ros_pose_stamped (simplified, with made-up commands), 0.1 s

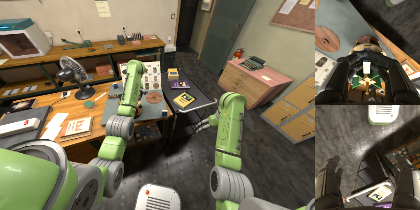R 469 -247 215, 0 0 -100, 0 100 0, 126, tips 18 -74 147, 18 74 147, -18 74 147, -18 -74 147. L 613 257 263, 8 18 -98, -90 45 0, 0, tips 19 7 146, 18 -6 146, -18 -16 147, -18 13 147. Base. Head 10 48. Camera 112 14 792, 66 12 -75, 17 -98 0
right_pose: {position: {x: 0.4688, y: -0.2474, z: 0.2149}, orientation: {x: 0.000, y: -1.000, z: 0.000, w: 0.001}}
right_gripper: {position: 0.1261}
right_thumb: {thumb_x: 0.0184, thumb_y: -0.0738, thumb_z: 0.1467}
right_index: {index_x: 0.0184, index_y: 0.0737, index_z: 0.1467}
right_middle: {middle_x: -0.0184, middle_y: 0.0737, middle_z: 0.1467}
right_ring: {ring_x: -0.0184, ring_y: -0.0737, ring_z: 0.1467}
left_pose: {position: {x: 0.6133, y: 0.2574, z: 0.2634}, orientation: {x: -0.524, y: 0.846, z: 0.053, w: 0.081}}
left_gripper: {position: 0.0000}
left_thumb: {thumb_x: 0.0185, thumb_y: 0.0072, thumb_z: 0.1456}
left_index: {index_x: 0.0184, index_y: -0.0060, index_z: 0.1459}
left_middle: {middle_x: -0.0184, middle_y: -0.0161, middle_z: 0.1467}
left_ring: {ring_x: -0.0184, ring_y: 0.0134, ring_z: 0.1466}
base: {forward: 0.0000, left: 0.0000, turn_left: 0.000}
head: {pan: 0.174, tilt: 0.839}

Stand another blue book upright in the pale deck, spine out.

right_pose: {position: {x: 0.4688, y: -0.2473, z: 0.2149}, orientation: {x: 0.000, y: -1.000, z: 0.000, w: 0.001}}
left_pose: {position: {x: 0.6117, y: 0.2578, z: 0.2626}, orientation: {x: -0.524, y: 0.846, z: 0.053, w: 0.082}}
left_thumb: {thumb_x: 0.0185, thumb_y: 0.0059, thumb_z: 0.1448}
left_index: {index_x: 0.0184, index_y: -0.0024, index_z: 0.1441}
left_middle: {middle_x: -0.0184, middle_y: -0.0099, middle_z: 0.1445}
left_ring: {ring_x: -0.0184, ring_y: 0.0072, ring_z: 0.1442}
